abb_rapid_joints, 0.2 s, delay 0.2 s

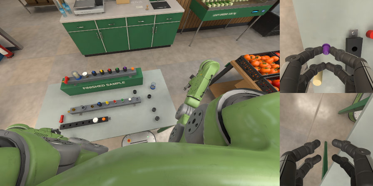R joints 41 -5 52 67 118 151 -38, 404 -476 972, 0 0 -100, -42 91 0, 22, tips 18 -19 146, 18 19 147, -18 19 146, -18 -19 146. L joints 67 -9 47 63 136 126 -118, 241 578 885, 0 0 -100, 99 -11 0, 9, tips 18 12 146, 18 -14 146, -18 -7 143, -18 5 143. Torso joints 804. Base. Head -10 62. Camera 96 -11 1632, 46 -8 -88, -18 -98 0
T_ROB_R: MoveAbsJ [40.9,-4.8,51.6,67.0,117.8,150.5,-38.3], vmax, fine, tool0;
T_ROB_R: g_MoveTo 22.4;
T_ROB_R: Set_thumb [18.4,-19.1,146.3];
T_ROB_R: Set_index [18.4,19.3,146.6];
T_ROB_R: Set_middle [-18.4,19.3,146.4];
T_ROB_R: Set_ring [-18.4,-19.3,146.4];
T_ROB_L: MoveAbsJ [67.3,-9.0,47.0,63.1,135.7,125.9,-118.2], vmax, fine, tool0;
T_ROB_L: g_MoveTo 9.2;
T_ROB_L: Set_thumb [18.3,11.7,145.7];
T_ROB_L: Set_index [18.4,-13.5,145.8];
T_ROB_L: Set_middle [-18.4,-6.7,143.0];
T_ROB_L: Set_ring [-18.4,5.4,143.2];
Set_torso [804.2];
Set_base [0.0,0.0,0.0];
Set_head [-10.3,61.9];

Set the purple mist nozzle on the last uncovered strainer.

T_ROB_R: g_MoveTo 22.1;
T_ROB_R: Set_thumb [18.4,-19.2,146.3];
T_ROB_R: Set_index [18.4,18.8,146.5];
T_ROB_R: Set_middle [-18.4,19.6,146.5];
T_ROB_R: Set_ring [-18.4,-18.9,146.7];
T_ROB_L: MoveAbsJ [57.0,-14.9,57.5,66.3,126.1,140.1,-117.6], vmax, fine, tool0;
T_ROB_L: g_MoveTo 0.0;
T_ROB_L: Set_thumb [18.3,2.9,141.7];
T_ROB_L: Set_index [18.4,0.4,140.0];
T_ROB_L: Set_middle [-18.4,-0.1,140.3];
T_ROB_L: Set_ring [-18.4,-2.0,140.6];
Set_head [-10.4,61.8];
